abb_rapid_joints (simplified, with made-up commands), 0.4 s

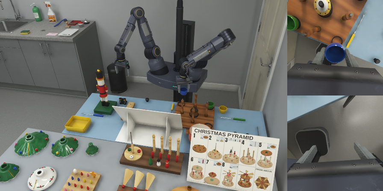R joints 10 1 -23 127 -24 43 -17, 271 -379 891, 0 0 -100, 0 -100 0, 110. L joints 49 24 69 130 -48 61 -94, 316 191 905, -1 0 -100, 56 -83 0, 55. Torso joints 476. Base. Camera 1690 722 1902, -69 -44 -58, -50 86 -6
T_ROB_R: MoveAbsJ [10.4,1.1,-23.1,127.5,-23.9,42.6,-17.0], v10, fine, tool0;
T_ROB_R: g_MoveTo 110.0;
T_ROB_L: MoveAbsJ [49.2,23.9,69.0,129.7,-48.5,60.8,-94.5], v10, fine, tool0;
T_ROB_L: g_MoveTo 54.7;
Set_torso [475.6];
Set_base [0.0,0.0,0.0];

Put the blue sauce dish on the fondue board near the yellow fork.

T_ROB_R: MoveAbsJ [10.4,1.2,-23.1,127.5,-23.9,42.4,-17.1], v10, fine, tool0;
T_ROB_L: MoveAbsJ [38.6,36.9,54.5,133.9,-67.8,54.2,-82.2], v200, fine, tool0;
T_ROB_L: g_MoveTo 44.9;
Set_torso [476.5];
Set_base [0.0,0.1,0.0];
